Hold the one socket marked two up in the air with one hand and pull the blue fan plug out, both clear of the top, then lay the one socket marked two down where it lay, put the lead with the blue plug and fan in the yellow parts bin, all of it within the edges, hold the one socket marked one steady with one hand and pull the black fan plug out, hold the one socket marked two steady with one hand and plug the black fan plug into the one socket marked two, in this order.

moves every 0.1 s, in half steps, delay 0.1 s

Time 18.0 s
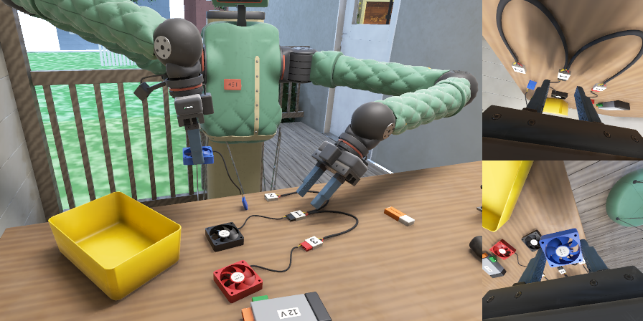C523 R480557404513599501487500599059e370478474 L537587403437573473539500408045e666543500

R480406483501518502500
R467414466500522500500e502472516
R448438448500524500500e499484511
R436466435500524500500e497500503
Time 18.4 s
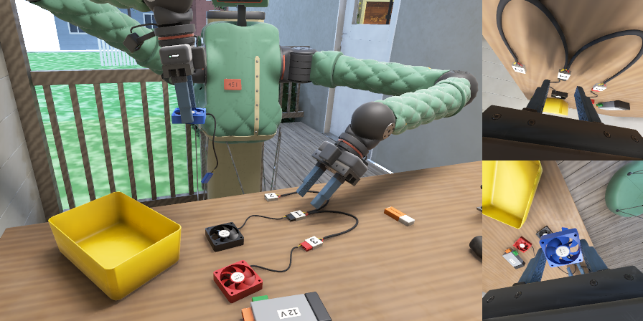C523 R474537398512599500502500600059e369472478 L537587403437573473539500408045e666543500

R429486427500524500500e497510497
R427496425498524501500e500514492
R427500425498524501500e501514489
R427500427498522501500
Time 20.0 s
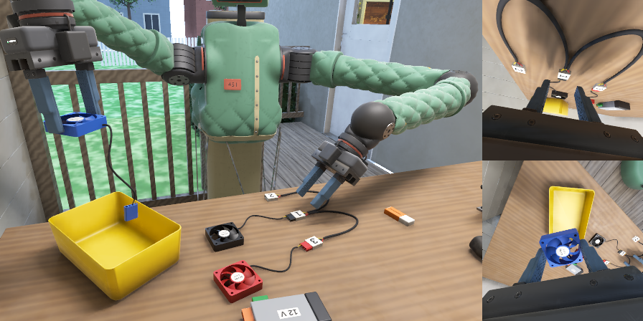C523 R441535364511599496538500593059e369478474 L537587403437573473539500408045e666543500

hold
hold
hold
hold
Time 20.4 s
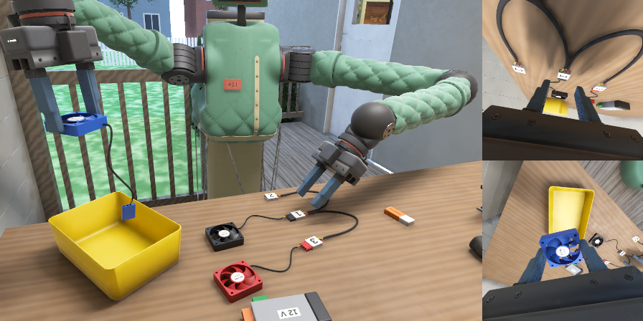C523 R441535364511599496538500593059e369478474 L537587403437573473539500408045e666543500

hold
hold
hold
hold
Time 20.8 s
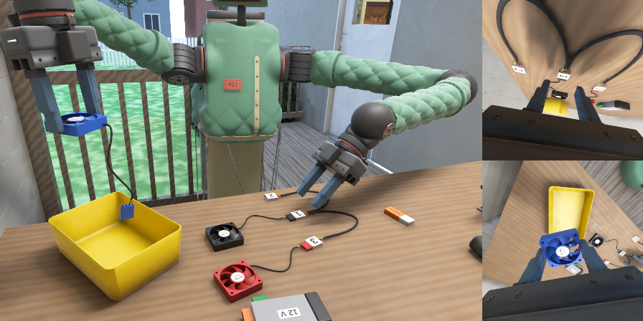C523 R441535364511599496538500593059e369478474 L537587403437573473539500408045e666543500

hold
R501514504
R501534504
R499556504
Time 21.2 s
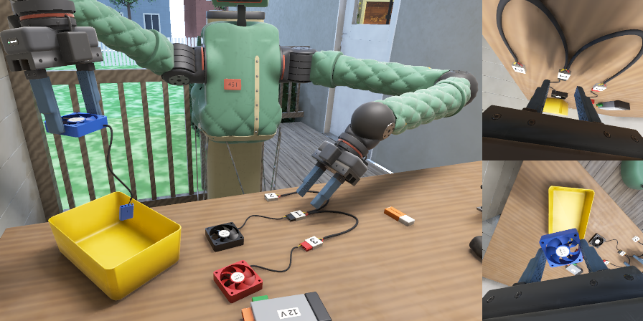C523 R441537364511599495538500593059e369479474 L537587403437573473539500408045e666543500

R497574505e497524488
R496584509e493526491
R498582515
R496576522
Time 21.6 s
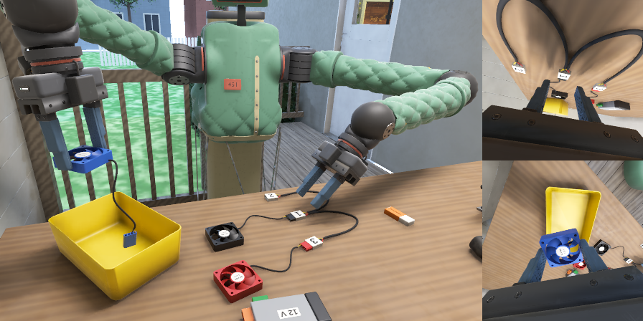C523 R441553365511599496538500593059e366484473 L537587403437573473539500408045e666543500

R493570525e475542499
R491568527e468556499
R491566527e473546501
R493566527e484532501
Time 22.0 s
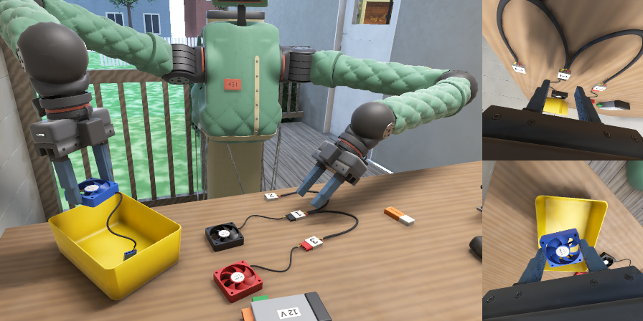C523 R439569370511599495538500593059e360493474 L537587403437573473539500408045e666543500

R495568526e487528499
R495568518e496526493
R497570511
R500554506
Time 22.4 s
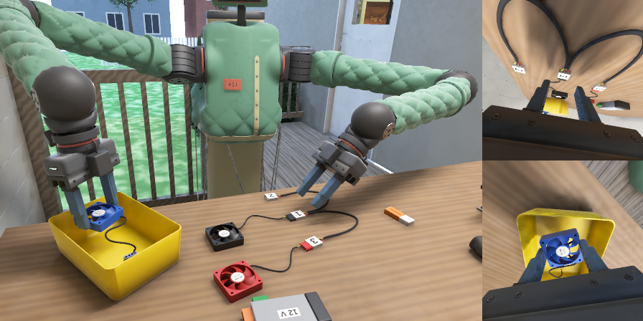C523 R438587375511599496538500593059e357499474 L537587403437573473539500408045e666543500

R499542504
R501528502
R501522502498502501515
R501512502
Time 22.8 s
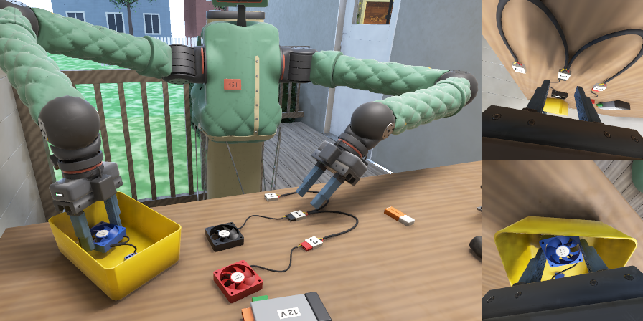C523 R438593375511599495538500593059e357502473 L537587403437573473539500408045e666543500

R501506502500500500500
hold
hold
hold
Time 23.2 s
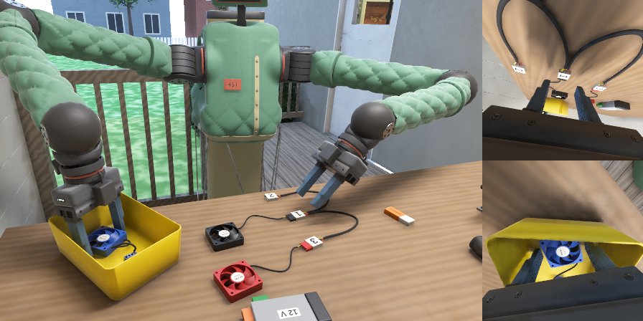C523 R438595375511599495538500592074e357502472 L537587403437573473539500408045e666543500

hold
hold
R499482502
R499460502
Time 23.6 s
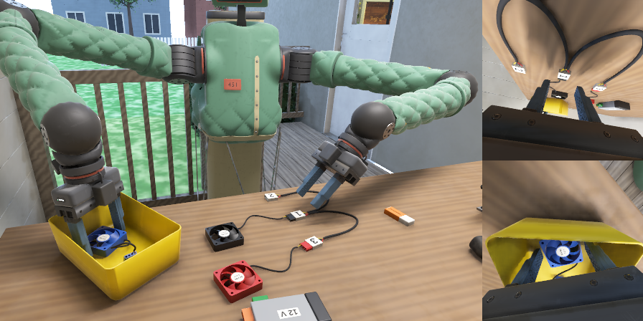C523 R438595375511599495538500592074e357502473 L537587403437573473539500408045e666543500

R501432502
R502410501e505466509
R514402504500496500500e510460507
R529406508500492500471e517464501
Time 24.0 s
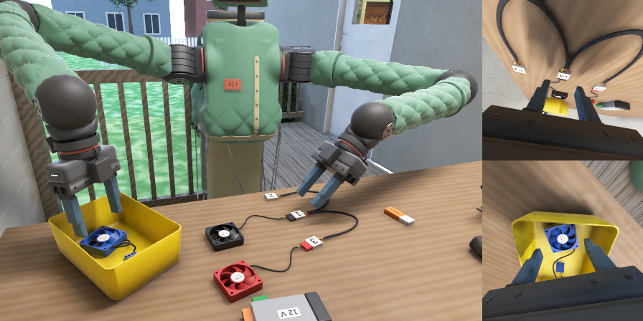C523 R439576375511599495537500593074e357495476 L537587403437573473539500408045e666543500

R561440518500486500500e531474485
R591478526501480502500
R606500528501474502500
R604508529500474500500
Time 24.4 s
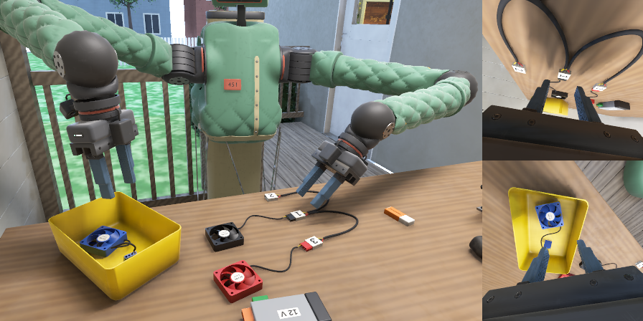C523 R454568379511599496526501597045e365490471 L537587403437573473539500408045e666543500

R604510530500476500500e559492460
R606508530500474500500
R604508529500474500500
R606510530500474500500
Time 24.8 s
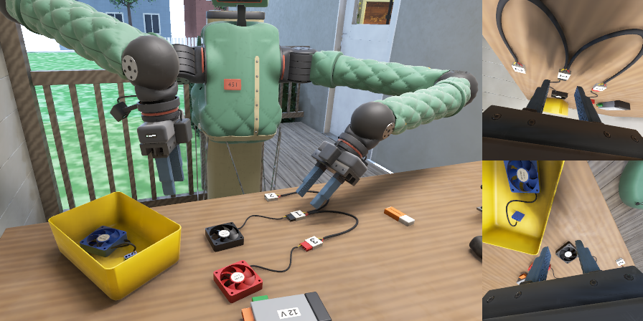C523 R476570385511599499507500600045e377488464 L537587403437573473539500408045e666543500

R606508530501474502500
R606508528499474502500e578498461
R604508529498476501500e577500463
R604510529500474500500e579504465
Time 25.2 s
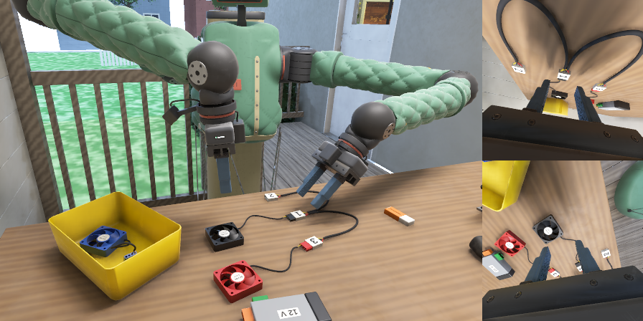C523 R500572391509600501487501599045e393488456 L537587403437573473539500408045e666543500

R601514527500474500500
R599522528500474500500
R577544524500478500500
R552564516500482500500
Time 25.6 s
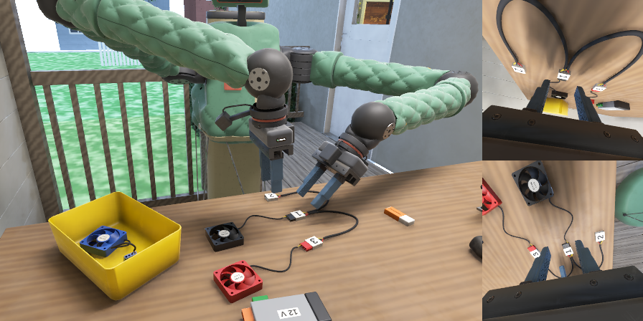C523 R522577397508600503468500595045e409490449 L537587403437573473539500408045e666543500

R525560507500490500500
R507544504499494498500
R499522502
hold
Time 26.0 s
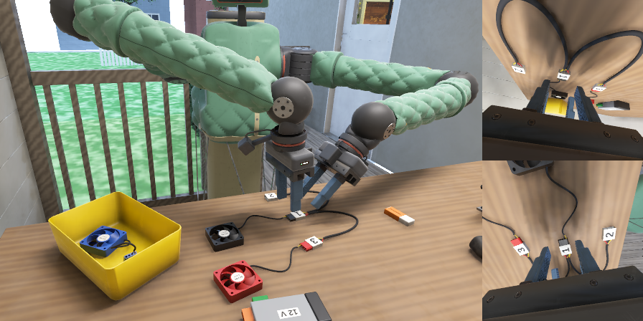C523 R527588398508600504461500592045e413496446 L537587403437573473539500408045e667543500

hold
R499500502
hold
R496500501
R494500502
hold
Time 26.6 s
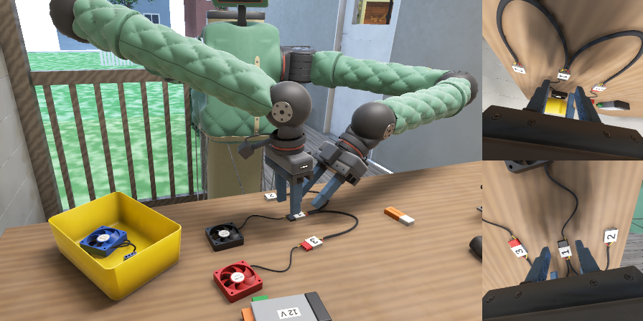C523 R527589398509600503461500592045e412496446 L537587403437573473539500408045e666543500

hold
hold
R502512501 L489510497499498498500
R504524501501498502500 L477520494
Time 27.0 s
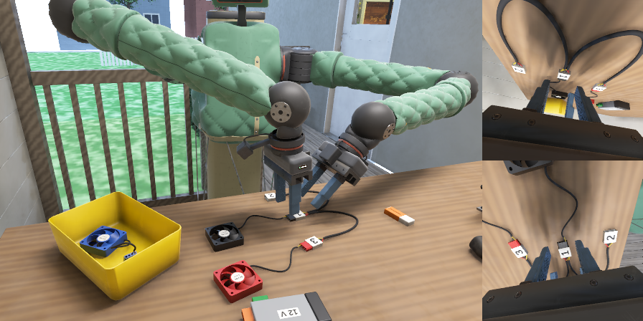C523 R527589398509600503461500592045e412496446 L536588402437573473540500408045e666543499

R502528501 L475526493500498500500
R503526503500498500500 L480528495500498500500e482510482
R501522504 L489524499e491504490
R499518502 L496518499e494504493
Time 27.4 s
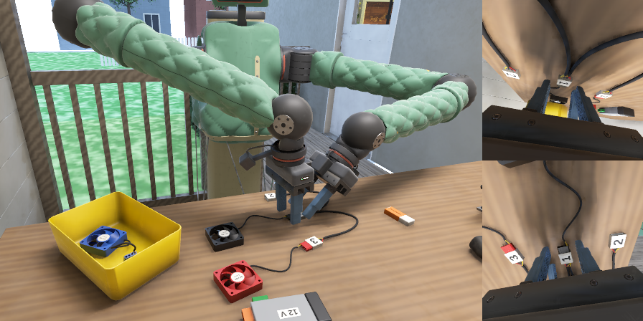C523 R527596398508600504460500591045e414499445 L532594401438573472541500409045e663545496

L498510501e495512495
hold
hold
R501500502500500500460 L499500502500500500460
